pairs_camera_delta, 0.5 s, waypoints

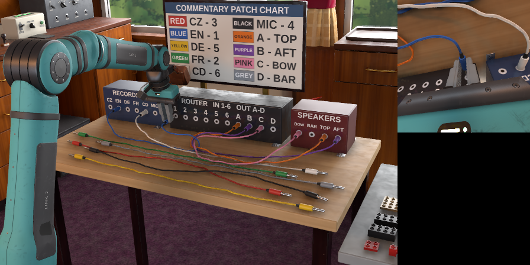R -106 -49 1753, 16 83 53, -88 -13 46, 13. Camera 648, -5 -93 -36

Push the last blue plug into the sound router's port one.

position x=+9 y=-7 z=+16 grip=-12
